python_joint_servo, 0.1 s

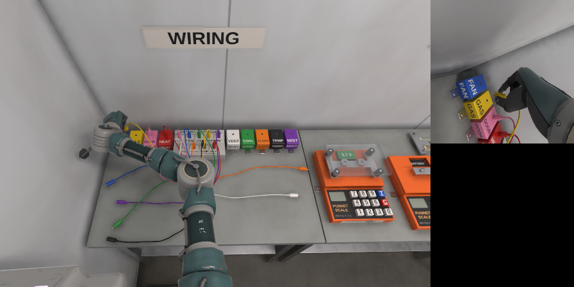R joints 75 -2 -86 63 26 -63 40, 696 161 119, 37 -27 -89, 83 53 18, 2, tips 16 34 124, 16 57 126, 7 45 63, -10 43 56, -22 42 51. Torso joints 687. Base. Camera 114 -176 910, 54 -2 -84, -2 -100 1
arm.servo_j([1.315, -0.028, -1.504, 1.108, 0.449, -1.094, 0.696])
arm.gripper.move(0.002)
arm.move_thumb(0.016, 0.034, 0.124)
arm.move_index(0.016, 0.057, 0.126)
arm.move_middle(0.007, 0.045, 0.063)
arm.move_ring(-0.010, 0.043, 0.056)
arm.move_little(-0.022, 0.042, 0.051)
torso.move(0.687)
base.move(0.000, 0.000, 0.000)

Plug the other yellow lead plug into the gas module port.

arm.servo_j([1.343, -0.056, -1.576, 1.055, 0.417, -1.071, 0.613])
arm.gripper.move(0.000)
arm.move_thumb(0.017, 0.044, 0.121)
arm.move_index(0.017, 0.046, 0.122)
